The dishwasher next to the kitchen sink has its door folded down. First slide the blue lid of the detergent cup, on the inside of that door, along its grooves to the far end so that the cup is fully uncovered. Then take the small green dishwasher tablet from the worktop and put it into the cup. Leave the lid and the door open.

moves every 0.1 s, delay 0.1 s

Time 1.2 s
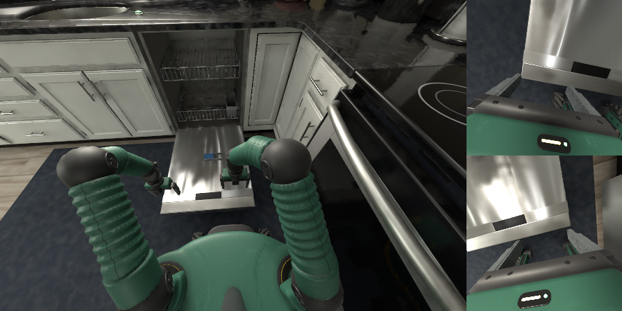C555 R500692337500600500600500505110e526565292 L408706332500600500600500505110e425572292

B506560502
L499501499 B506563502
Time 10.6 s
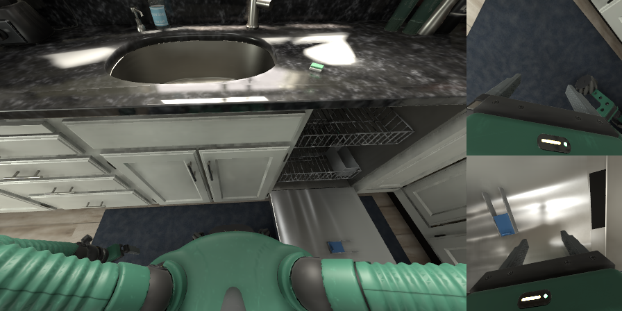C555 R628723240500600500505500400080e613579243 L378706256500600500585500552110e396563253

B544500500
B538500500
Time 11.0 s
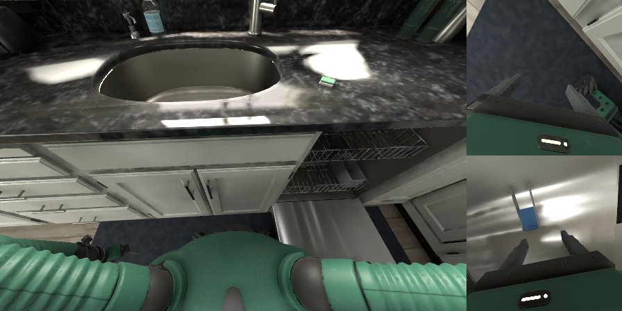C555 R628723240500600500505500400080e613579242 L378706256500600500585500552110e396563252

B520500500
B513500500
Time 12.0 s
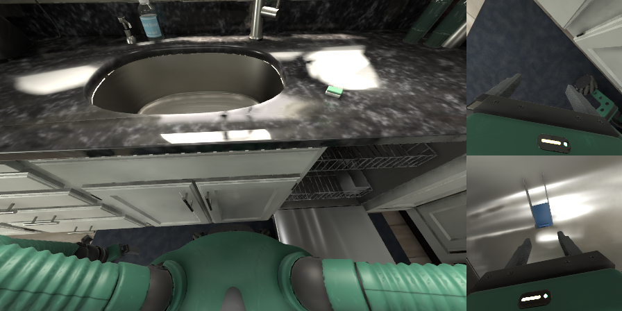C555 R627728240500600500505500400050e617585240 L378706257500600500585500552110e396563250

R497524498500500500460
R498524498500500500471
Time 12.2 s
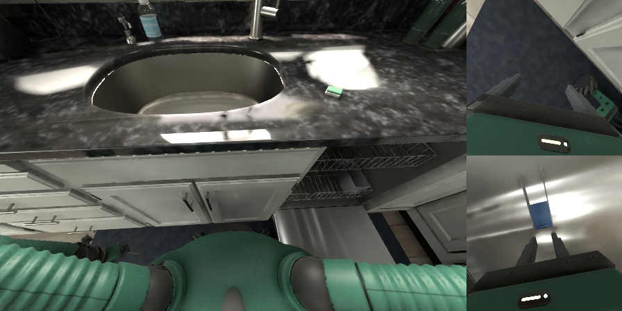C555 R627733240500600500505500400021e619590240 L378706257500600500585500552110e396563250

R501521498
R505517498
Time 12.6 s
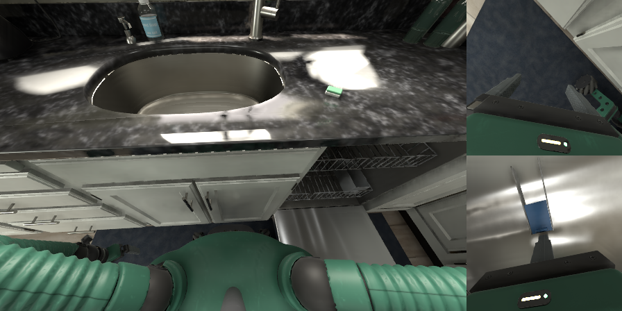C555 R627741239499600500505500400000e621596239 L378706257500600500585500552110e396563250

R520501501
R526500501
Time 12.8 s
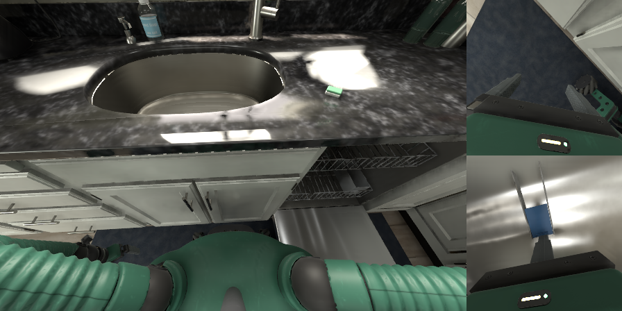C555 R631742239499600500505500400000e622597239 L378706257500600500585500552110e396563250

R529500502
R528501502
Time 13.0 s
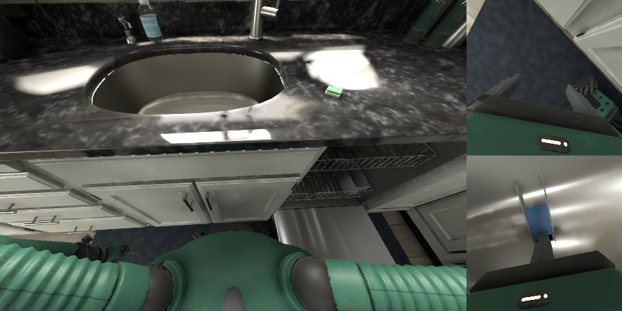C555 R635741239499600500505500400000e622598239 L378706257500600500585500552110e396564250

R523501501
R516501501
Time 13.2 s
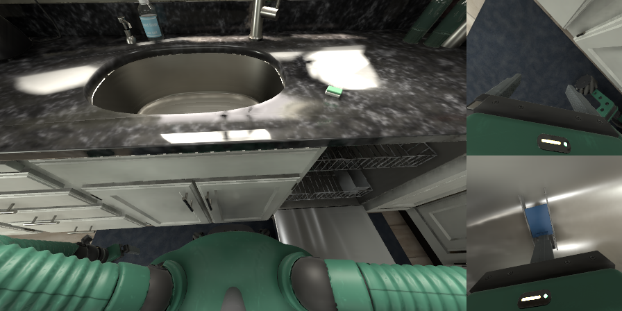C555 R642741240499600500505500400000e622599240 L378706257500600500585500552110e396563250

R512501501
R509501501
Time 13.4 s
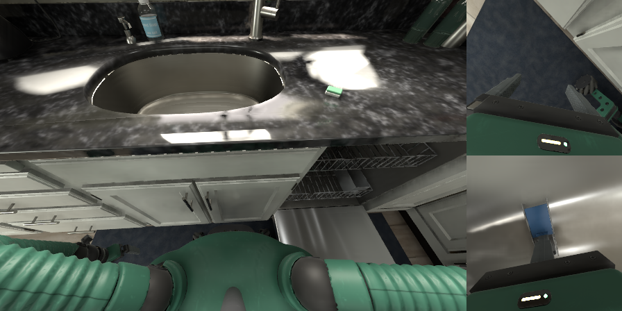C555 R645742240499600500505500400000e622600240 L378706257500600500585500552110e396563250

R505501500
hold
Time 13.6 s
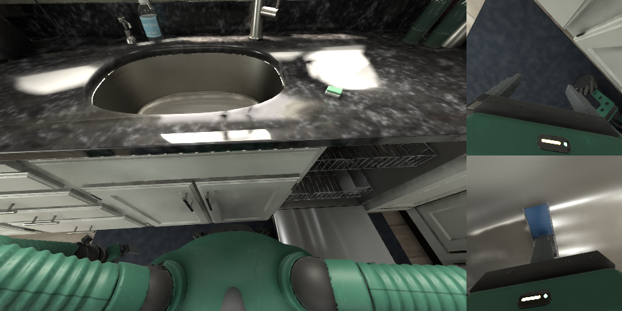C555 R646742240499600500505500400000e622600240 L378706257500600500585500552110e396563250

hold
R500487500
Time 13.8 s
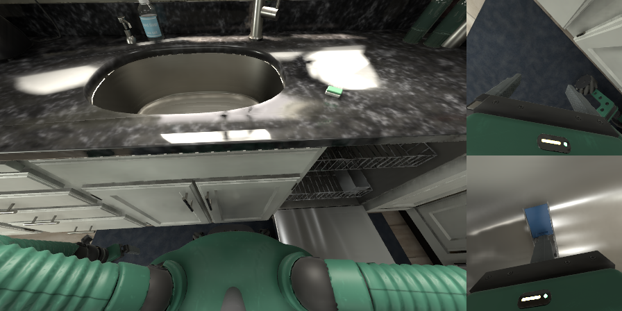C555 R646742240499600500505500400000e623600240 L378706257500600500585500552110e396563250

R496472501500501499510
R491455506500503499508
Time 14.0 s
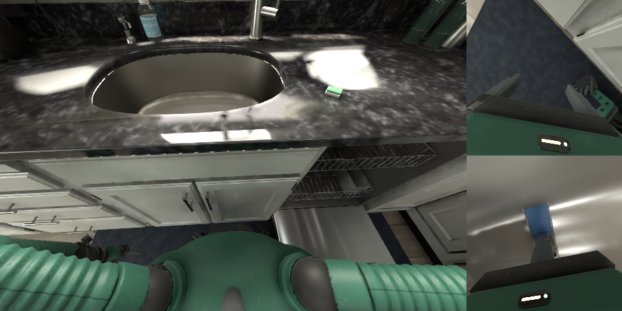C555 R646740240499600500505500400000e622599240 L378706257500600500585500552110e396563250

R487445511500506500510
R485438514500507500500
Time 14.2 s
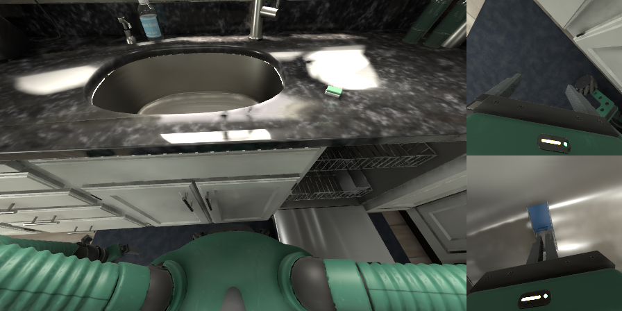C555 R644727242500600500502500400006e616584242 L378706257500600500585500552110e396563250

R484436516500508500508
R484435517500509501500
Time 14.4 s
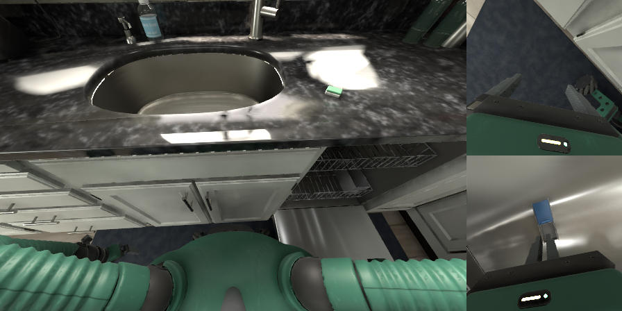C555 R642717244501600500498500400011e612578244 L378706257500600500585500552110e396563250

R484435517500509501506
R484435517500509501500
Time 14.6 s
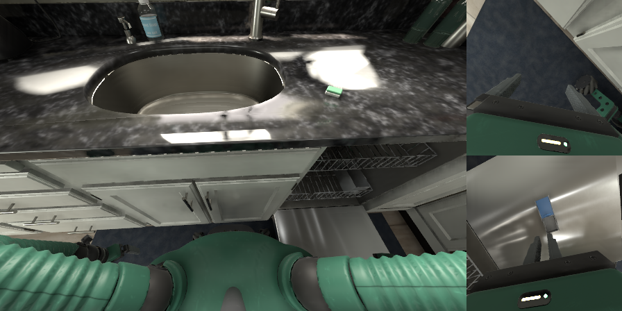C555 R639703247501600500492500400017e603566247 L378706257500600500585500552110e396563250

R484436516500509501506
R484436516500509501500
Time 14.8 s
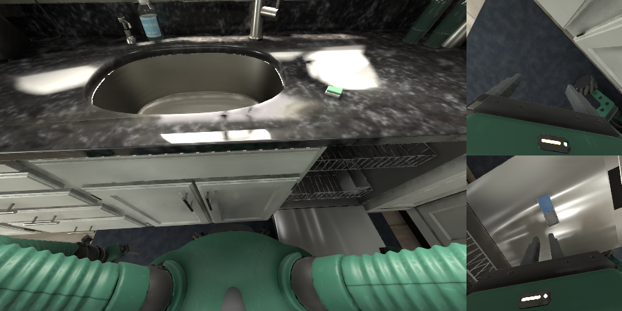C555 R636689251502600500485500401023e592557249 L378706257500600500585500552110e396563250

R484435517500509501506
R484435517500509501500
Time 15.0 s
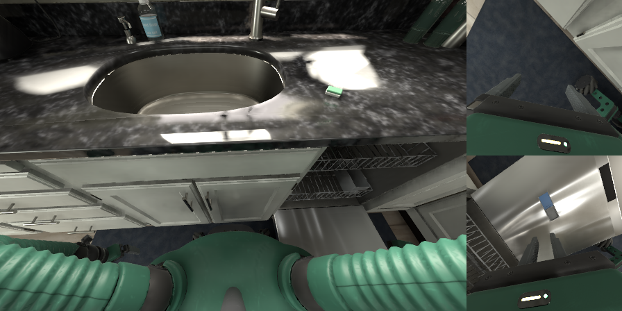C555 R632672255502600500477500403035e574547249 L378706257500600500585500552110e396563250

R485436516500509501507
R485436516501509502500
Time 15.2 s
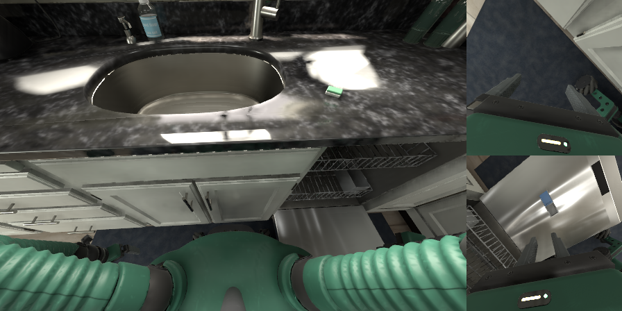C555 R628658259502600500471500404041e563544247 L378706257500600500585500552110e396563250

R485436517500509502506
R485436517500509501500
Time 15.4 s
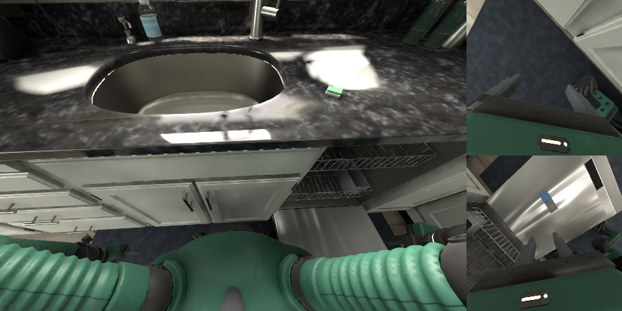C555 R625644262502600500464501407048e554543244 L378706257500600500585500552110e396563250

R485436516500509501505
R485439515500508501500
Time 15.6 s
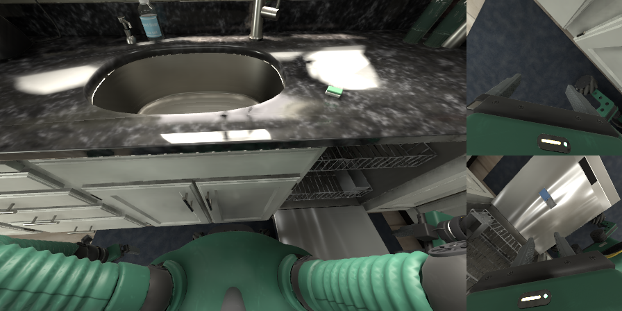C555 R622630266502600500458501409053e548542242 L378706257500600500585500552110e396563250

R487444514500508501500
R490457511500506501500e493500502
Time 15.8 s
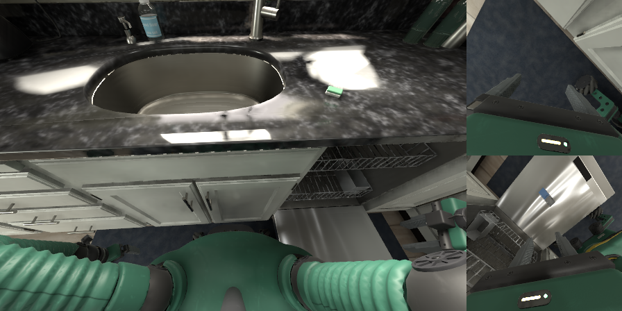C555 R620620269502600500454501411053e546542241 L378706257500600500585500552110e397563250

R493472508500504501500
R497487504
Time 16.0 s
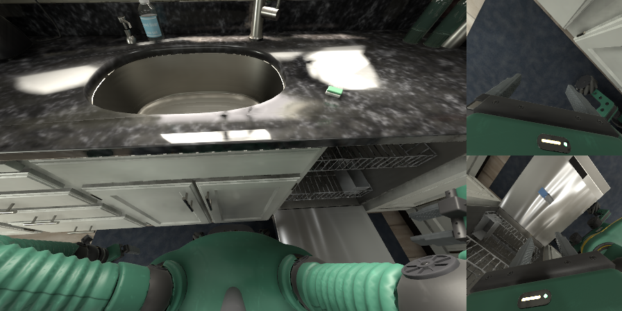C555 R617610271502600500450501413053e544542241 L378706257501600500585500552110e397563250

R499496501500501501503
hold
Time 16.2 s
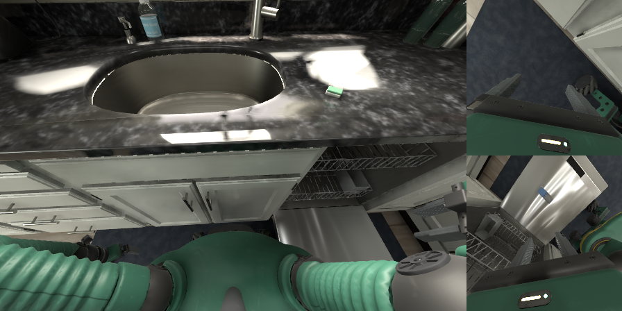C555 R617606272502600500449501414053e544542241 L378706257501600500585500552110e397564250

hold
hold
